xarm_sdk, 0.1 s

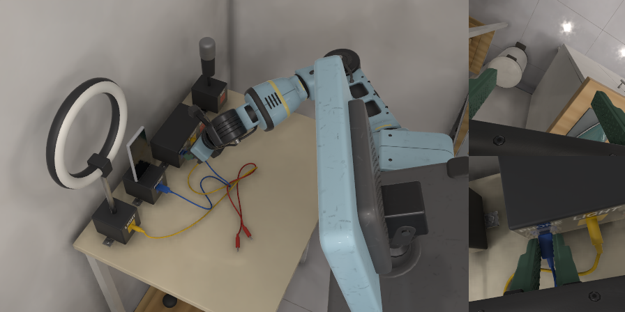R 568 -434 873, 56 -17 -81, -29 -96 0, 16. L 288 321 1153, 0 0 -100, 0 100 0, 110. Base. Camera 286 466 2024, 11 -62 -78, -98 -17 0
right.set_servo_cartesian([568.1, -434.0, 872.5, -180.0, -35.7, -17.1])
right.set_gripper_position(121)
left.set_servo_cartesian([287.9, 321.3, 1153.1, -180.0, 0.1, -180.0])
left.set_gripper_position(850)
base.move(0.0, 0.0, 0.0)

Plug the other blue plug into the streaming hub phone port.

right.set_servo_cartesian([578.1, -437.5, 873.4, -179.9, -36.6, -17.2])
right.set_gripper_position(64)
left.set_servo_cartesian([289.3, 320.8, 1152.8, -180.0, 0.0, -180.0])
base.move(0.2, 0.0, 0.0)
